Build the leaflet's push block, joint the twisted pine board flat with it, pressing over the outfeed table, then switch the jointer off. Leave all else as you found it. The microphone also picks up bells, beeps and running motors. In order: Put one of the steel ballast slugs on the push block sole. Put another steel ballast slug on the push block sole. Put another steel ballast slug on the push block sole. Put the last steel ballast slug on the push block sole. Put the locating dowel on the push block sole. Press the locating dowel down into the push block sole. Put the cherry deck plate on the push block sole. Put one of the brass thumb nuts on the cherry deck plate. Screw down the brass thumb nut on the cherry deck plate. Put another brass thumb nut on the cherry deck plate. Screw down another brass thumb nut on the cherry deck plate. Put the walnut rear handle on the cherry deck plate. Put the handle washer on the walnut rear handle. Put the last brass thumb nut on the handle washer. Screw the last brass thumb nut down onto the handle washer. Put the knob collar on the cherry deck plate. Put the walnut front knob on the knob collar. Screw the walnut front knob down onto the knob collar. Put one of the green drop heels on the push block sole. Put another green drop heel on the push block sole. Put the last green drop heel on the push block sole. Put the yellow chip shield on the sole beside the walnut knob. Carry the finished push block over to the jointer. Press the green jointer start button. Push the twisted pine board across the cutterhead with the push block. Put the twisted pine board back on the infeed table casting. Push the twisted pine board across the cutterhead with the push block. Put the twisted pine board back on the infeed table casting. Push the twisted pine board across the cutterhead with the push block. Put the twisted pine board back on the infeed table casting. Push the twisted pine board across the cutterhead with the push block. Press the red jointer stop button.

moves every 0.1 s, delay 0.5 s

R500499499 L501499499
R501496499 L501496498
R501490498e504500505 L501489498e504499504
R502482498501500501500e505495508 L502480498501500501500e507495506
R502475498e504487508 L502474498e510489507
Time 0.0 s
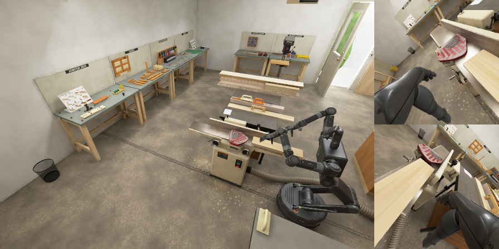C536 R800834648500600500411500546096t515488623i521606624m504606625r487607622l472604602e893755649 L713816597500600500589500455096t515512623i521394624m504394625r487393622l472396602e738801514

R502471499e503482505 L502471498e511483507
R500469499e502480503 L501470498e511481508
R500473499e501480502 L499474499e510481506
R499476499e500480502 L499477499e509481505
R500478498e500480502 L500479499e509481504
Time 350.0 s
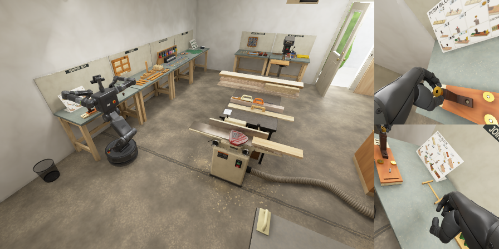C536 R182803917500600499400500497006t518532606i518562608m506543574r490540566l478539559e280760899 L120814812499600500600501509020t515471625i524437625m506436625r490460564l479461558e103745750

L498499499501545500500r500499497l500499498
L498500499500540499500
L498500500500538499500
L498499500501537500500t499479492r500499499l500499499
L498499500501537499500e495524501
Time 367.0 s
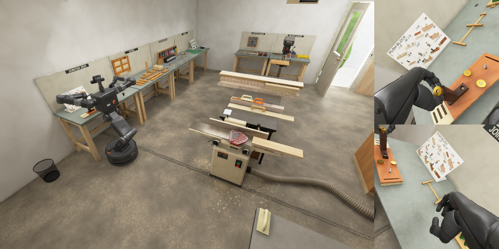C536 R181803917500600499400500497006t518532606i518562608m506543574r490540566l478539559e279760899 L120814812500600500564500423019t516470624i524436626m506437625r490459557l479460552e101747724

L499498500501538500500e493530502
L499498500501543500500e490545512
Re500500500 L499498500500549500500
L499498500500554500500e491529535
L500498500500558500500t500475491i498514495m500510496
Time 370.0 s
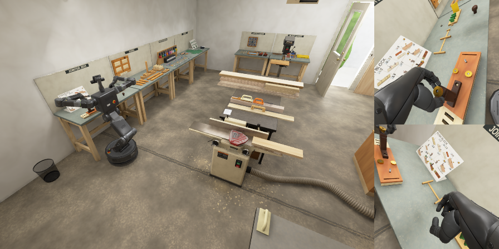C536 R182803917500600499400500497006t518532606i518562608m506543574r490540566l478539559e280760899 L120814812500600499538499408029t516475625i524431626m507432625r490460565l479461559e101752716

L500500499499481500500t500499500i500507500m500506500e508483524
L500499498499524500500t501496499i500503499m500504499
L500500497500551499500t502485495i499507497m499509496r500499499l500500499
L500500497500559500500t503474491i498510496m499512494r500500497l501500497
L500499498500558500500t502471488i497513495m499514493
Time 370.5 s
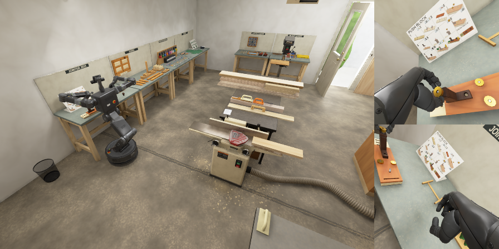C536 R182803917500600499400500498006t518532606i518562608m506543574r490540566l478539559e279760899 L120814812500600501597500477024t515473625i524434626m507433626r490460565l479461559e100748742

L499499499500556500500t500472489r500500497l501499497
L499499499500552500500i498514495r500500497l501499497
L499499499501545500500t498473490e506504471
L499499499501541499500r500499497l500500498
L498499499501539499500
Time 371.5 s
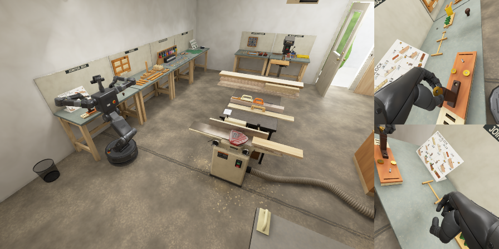C536 R182803917500600499400500497006t518532606i518562608m506543574r490540566l478539559e280760899 L120815812500600499517499401017t516469624i524438625m506436625r490460560l479460554e102749714

L498499501500556499500
L499499501500559499500t499482494i498508498m500509497
L499499501501560499500t500496499i500502499m500502499e496508554
L500499501501547499500t500501500i500499500m500499500
L500499501500506499500t500501500i500499500m500499500
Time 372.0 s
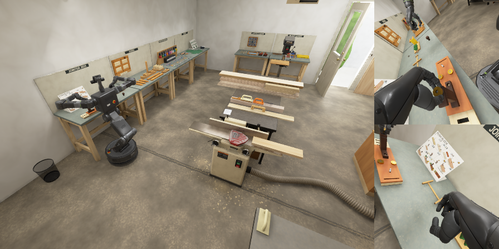C536 R182803917500600499400500497006t518532606i518562608m506543574r490540566l478539559e279760899 L120815812500600499450499413017t516469624i524439625m506436625r490459557l479460552e100762715

L500499500500466500500t498501500i500498500m500498500e501497470
L500499498500444500500t498501500i500498500m500497500
L500498498500442500500t499504500i499496500m500496500r500501502l500501502
L500499499501447499500t499504499i499496499m500498500r500501504l500501503e507484461
L500499500501450499500t499502500i499497500
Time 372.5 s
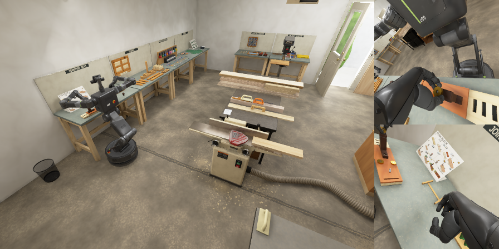C536 R181803917500600499400500497006t518532606i518562608m506543574r490540566l478539559e280759899 L120814812500600500401500483019t517471625i525438625m506435625r490458557l478459551e097769737

L501499500501455499500r500501506l501501505e507476478
L501498500501458500500t500499500
L500499499500461500500r500500504l501500504e505476496
L500500499500461499500r500500502l500500502
L499500499500460499500
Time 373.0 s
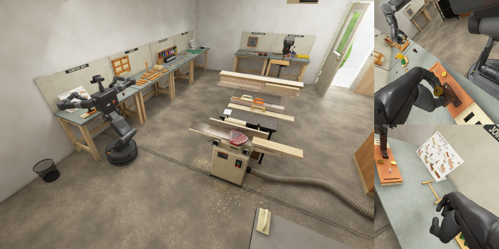C536 R181803917500600499400500497006t518532606i518562608m506543574r490540566l478539559e280760899 L119814812499600499437499422029t515475625i524432625m506431625r490459559l478460553e099765718

L499499499500459500500r500500501l500500501
L499499500500455500500e495491528
L499499500500450500500
L499499500500445500500
L499500500500443500500e498492562
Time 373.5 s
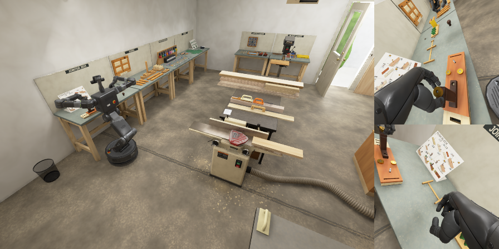C536 R182803917500600499400500497006t518532606i518562608m506543574r490540566l478539559e279761899 L120815812500600500505499400029t515475624i524431626m506431625r490460565l479461559e102754712

L499499500500441501500t500495500i500506500m500505500
L499500500499440500500e509484565
L500500499499453500500i500506500m500505500e513478550
L499499498499474501500t500499500i500501500m500501500
L500499498499491500500t501489497i499505498m500506497r500500499l500500499
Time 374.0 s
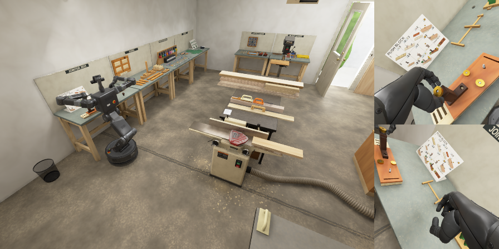C536 R182803917500600499400500497006t518532606i518562608m506543574r490540566l478539559e280760899 L120814812501600500576499435029t515475624i524431626m506431625r490460566l479461560e100751727

Lt502479493i498509497m500511495r500500497l500500497
Ll501500497
L500499498500504500500t502479493i499510497m499511496r500500497
L499499498500522500500t502477492i499511496m499512495r500500497l501499498
L499500498500542500500t502475490i498513495m499513494l500500498e495498462
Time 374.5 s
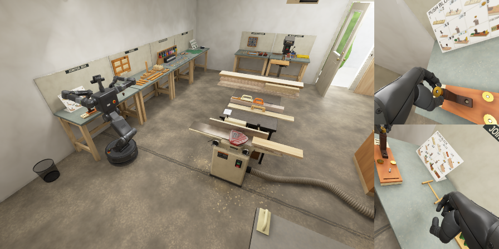C536 R182803917500600499400500497006t518532606i518562608m506543574r490540566l478539559e279760899 L120814813499600501599501511022t515472625i524436626m506434626r490460566l479461560e103743752

L499500498500553500500t502474490i498512496r500500497l500500498
L499499498500555500500r500500497l500500498e497505443
L499499498500549500500l500499498
L499499499501542500500r500499497l500499498
L499499499501538500500e504506464
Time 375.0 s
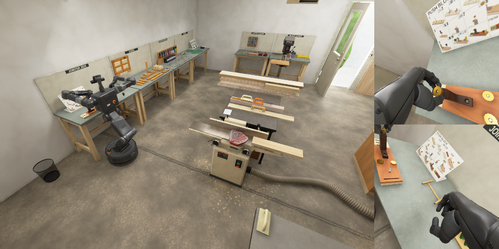C536 R182803917500600499400500497006t518532606i518562608m506543574r490540566l478539559e279760899 L120814812500600500600500502018t516470624i524437625m506436625r490460562l479461556e103744750

L499499499500537500500
L499499500500536500500t500475490r499499499l500499499
L499500499500536499500
L499499499501536499500t499478492i498510497m500511496r499499499l500499499
L499499500501537499500t499481493i498509497m500510496r500499499
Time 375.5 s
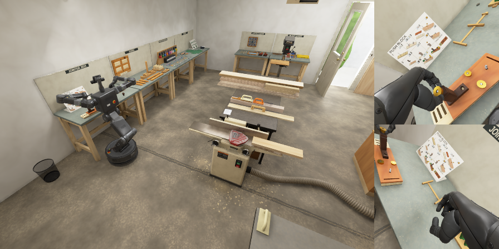C536 R182803917500600499400500497006t518532606i518562608m506543574r490540566l478539559e279760899 L120815812500600500567500426018t517470624i524437625m506436625r491460558l479460553e101746725

L499499500501537500500t499482494r500498499
L499499500501536500500t500483494i499508497m500509496
L499499500500537500500t500480493i499509497m499510496
L499499500500537500500t500477492i499510497m499511496
L499499500500537500500t501474490i498511496m499512495e492518519
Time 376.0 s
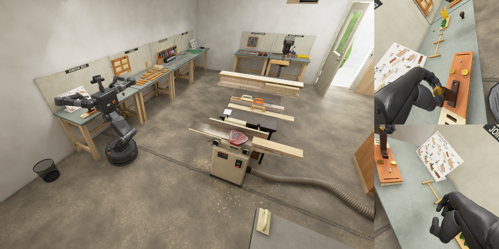C536 R182803917500600499400500497006t518532606i518562608m506543574r490540566l478539559e279760899 L120815812500600499511499401018t516469624i524437625m506436625r490458556l478458551e103748714

L499499500501537500500
L500499500500537500500e494510527
L500499500500537500500
L500499500500536501500
L500499500500536500500t500480493i499508497m500509496e497505533
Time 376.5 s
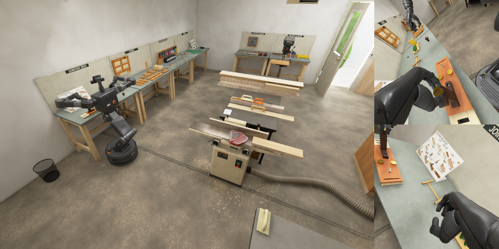C536 R182803917500600499400500497006t518532606i518562608m506543574r490540566l478539559e280760899 L120815812500600499450500413018t515470624i524438625m506436625r490457556l478458551e100757716

Re500500500 L500499500500537500500t500493498i500503499m500503499
L500499500500531500500t500501500i500499500m500499500
L501499500499501501500t500501500m500499500
L500500499499466501500t499501500i499498500m500498500
L500499498499445501500t498501500i500498500m500497500e503491453
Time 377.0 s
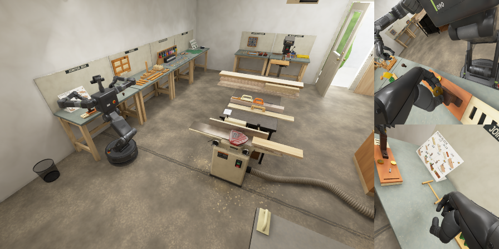C536 R181803917500600499400500497006t518532606i518562608m506543574r490540566l478539559e279760899 L120815812500600500409500459018t515470624i524438625m506436625r490457556l478458551e098763729

L500499497500441500500t499501500i500498500
L500499498501445500500i500499500e509480459
L500500499501449500500e511470469
L500499500500455500500t500501500i500499500m500499500r500501502l500501501
L500499500500461500500i500498500r500502506l500501503
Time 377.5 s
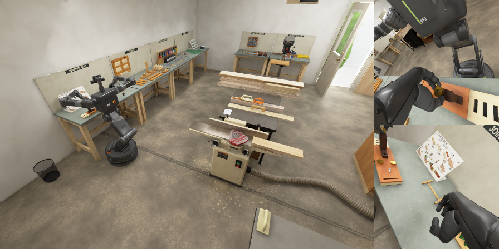C536 R181803917500600499400500498006t518532606i518562608m506543574r490540566l478539559e279760899 L120815813500600500403500475023t516473624i524435625m506435625r490457556l478458551e098763733

L500499500500465500500r500502506l500501503
L500500499500466500500l500501503e505481500
L501500498500464500500r500500503l501502503e499500501
L500499499500462500500r500500502l501502503e493519504
L498499500501461500500r500500502l501501503e491522510
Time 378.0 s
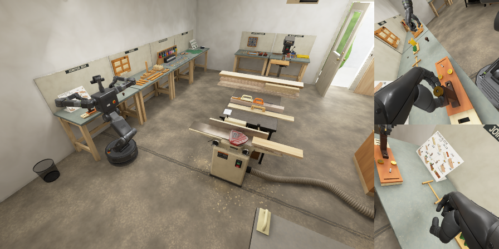C536 R182803917500600499400500497006t518532606i518562608m506543574r490540566l478539559e279760899 L120815812500600499462499408026t515474624i524433625m506432625r490457556l478458551e101751715

L498499500501456500500r500500502
L499499500501450500500
L500499501500445500500m501500500r500501501l500500501e495490555
L499500501500442500500r500501501l500500502
L499499500499441501500t500496500i500504500m500504500e502492565
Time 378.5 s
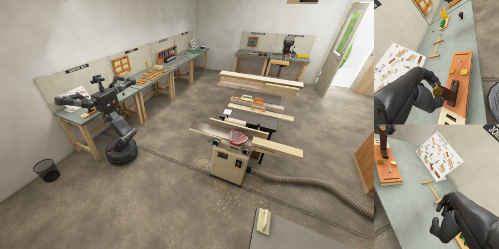C536 R182803917500600499400500497006t518532606i518562608m506543574r490540566l478539559e280760899 L120815812500600499523499403028t515475624i524431625m506431625r490459563l478461556e103747715

L499500499499441500500e509488563
L500499498499456500500t500496500i500504500m500505500e511483545
L500499498499478500500t500501500i500504500m500505500
L499500498499494500500i500502500m501500500
L499500498t501492498i499503499m500504498l500499499
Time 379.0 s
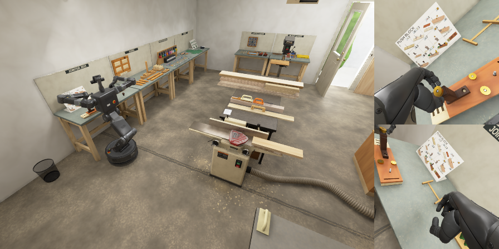C536 R182803917500600499400500497006t518532606i518562608m506543574r490540566l478539559e279760899 L120815812501600501589500454028t515475624i524431625m506431625r490460565l479461559e100748735

Lt502480494i499506498m499508496r500500497l501500497
Lt502475492i498509497m499510496
Lt502478493r500500497l501499497
L499499499500510500500t501482495i499508498m500509497r500500497l501499497
L499499499500524500500
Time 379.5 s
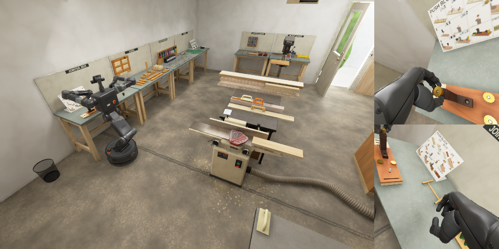C536 R182803917500600499400500497006t518532606i518562608m506543574r490540566l478539559e279760899 L120814812500600501599500512023t515473624i524436625m506435626r490460566l479461560e103744752

L499499499500533500500r500500497l500500498
L500500499500536500500t501482494r500500497l500500498e496499466
L500500499500536500500t501480493i498509497m499510496l500500498
L500499499501536499500t501477491i498510496m499511495r500499498l500499498
L499499499501536499500t501482494i498508497m500509496r500499498l500499498e499507458
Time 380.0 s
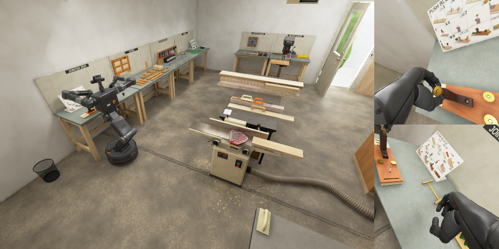C536 R182803917500600499400500497006t518532606i518562608m506543574r490540566l478539559e279760899 L120815812500600500600500507019t516470624i523436625m506436625r490460562l479460556e103744751

L499499499500537500500t500483494
L499499499500537500500t500482494r499499499l500499499
L500499499500536500500e504504468
L500499499501536500500r500498499
L500499499500536500500
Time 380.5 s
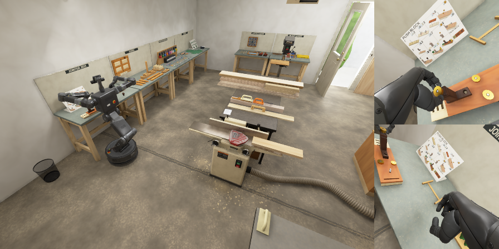C536 R182803917500600499400500497006t518532606i518562608m506543574r490540566l478539559e279760899 L120815812500600500586500450019t516470624i524436625m506436625r490460558l479460553e101745734

L499499499500530500500
L499499500501521500500e502499493
L500499500501515500500
L500499499500513500500
L500499499500512500500t500480493i499509497
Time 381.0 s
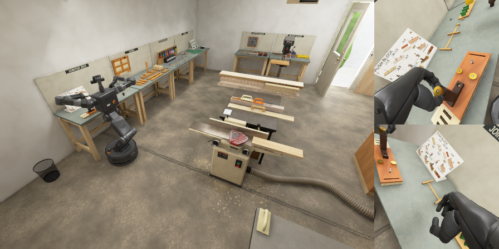C536 R182803917500600499400500497006t518532606i518562608m506543574r490540566l478539559e279760899 L120815812500600500540500408019t515470624i523436625m506436625r490458556l478458551e102747717

L500499500500512500500t500477492i499510497m499511496
L500499500500519500500t501475490i499512496m499512495
L500499499500528500500t501474490
L499499499501528499500
L500499500501521499500
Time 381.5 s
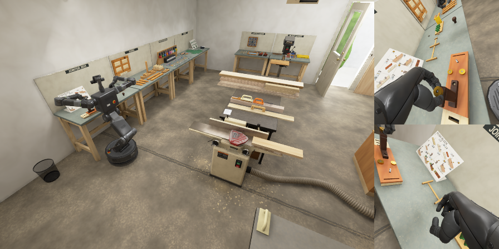C536 R182803917500600499400500497006t518532606i518562608m506543574r490540566l478539559e280760899 L120815812500600500506500400019t516470624i523436625m506436625r490457556l478458551e103748713

L500499500500515500500
L500499500500513501500e498502506
L500499500500512500500t498475490
L500499499500496500500
hold
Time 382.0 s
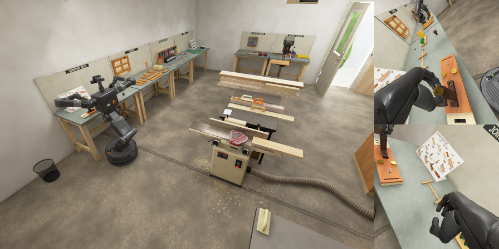C536 R182803917500600499400500497006t518532606i518562608m506543574r490540566l478539559e280760899 L120815812500600500469500405018t516470624i524437625m505436625r490457556l478458551e101753714

hold
hold
hold
Lt499486495i499506498m500507497
Lt500499500i500501500m500501500
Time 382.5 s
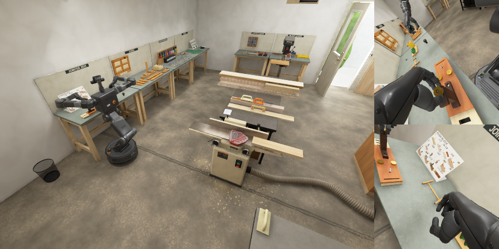C536 R181803917500600499400500497006t518532606i518562608m506543574r490540566l478539559e279761899 L120815812501600500454500411018t517470624i524437625m505437625r490457556l478458551e101755715

Lt500501500i500499500m500499500
Lt500501500i500498500m500498500
Lt500501500i500498500m500498500
Lt500501500i500497500m500497500
Lt500506500i500495500m500495500r500502502l500501502
Li500495500m501495500r500502506l501503503
Lr500500505l500502505
Lt500501500i500498500r500501503l500501503
Lr500500502l500500502
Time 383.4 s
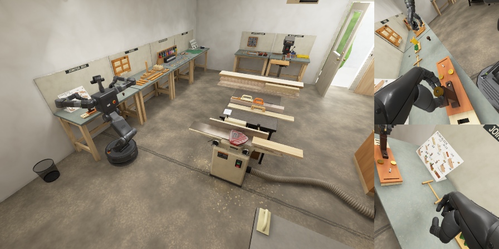C536 R182803917500600499400500497006t518532606i518562608m506543574r490540566l478539559e279761899 L120815812500600500458500409024t515473624i524435625m505434625r490457556l478458551e101754715

Ll501500502
Lr500500502
Lr500500502l500500502
L500498499l500500502
L500496499r499500502
L499490499
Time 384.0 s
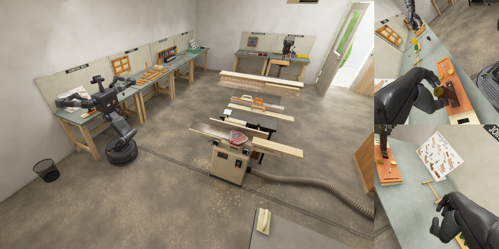C536 R182803917500600499400500497006t518532606i518562608m506543574r490540566l478539559e279761899 L120815812500600500458500409035t515478624i524429625m506428625r491459562l479461556e101754715

L499483499l500500501
L499478500
L500479499
L500484499
L500492499
hold
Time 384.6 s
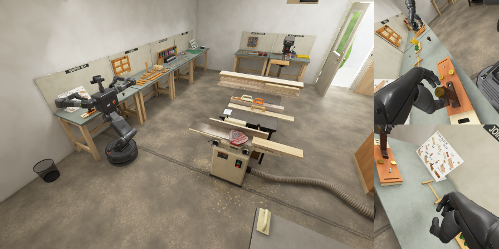C536 R182803917500600499400500497006t518532606i518562608m506543574r490540566l478539559e279761899 L120812812500600500458500409035t515478624i524429625m506428625r490459565l479461559e101754715

L499499499
hold
hold
B501498500
B502493500
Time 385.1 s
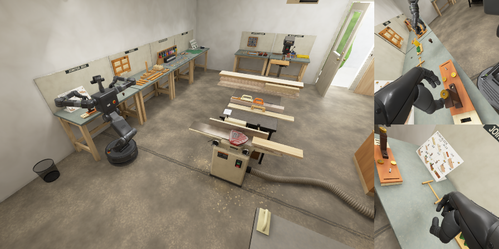C536 R182803917500600499400500497006t518532606i518562608m506543574r490540566l478539559e279761899 L120805812500600500458500409035t515478624i524429625m506428625r490459565l478461560e102751714

B503486500
B504480501
B505475501
B506470501
B507465500
B508460501
B509455501
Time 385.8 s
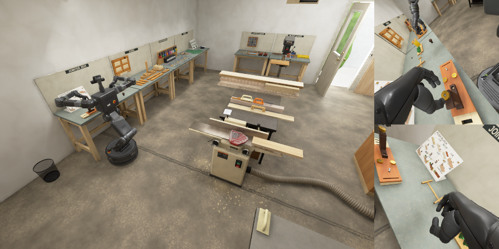C536 R182802919500600500400500497006t518532606i518562608m506543574r490540566l478539559e280761901 L120805814500600500458501409035t515478624i524429625m506428625r490459565l478461560e103751717

B510452501
B511449501
B511445501
B512441501
B513439501
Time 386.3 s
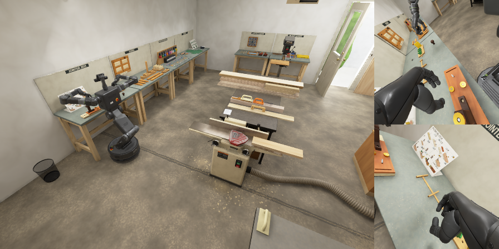C536 R186803934500600499400500497006t518532606i518562608m506543574r490540566l478539559e285761919 L124805829500600500458500409035t515478624i524429625m506428625r490459565l478461560e108751733

B513438502
B513437502
B513436502
B513436501
B513435501
